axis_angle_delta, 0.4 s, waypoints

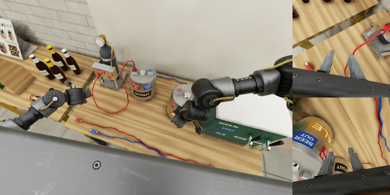R 403 -88 960, 24 19 -95, -86 49 -12, 37. L 468 459 908, 46 35 -81, 62 -78 1, 36. Base. Camera 117 12 1600, 50 9 -86, 18 -98 0

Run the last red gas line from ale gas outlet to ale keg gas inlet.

right position: -8.9 -11.1 -5.4; rotation: -0.77 0.41 0.50 17.8
left position: -6.6 0.7 -3.5; rotation: -0.03 -0.02 1.00 20.0
base: 0.0 0.0 0.0
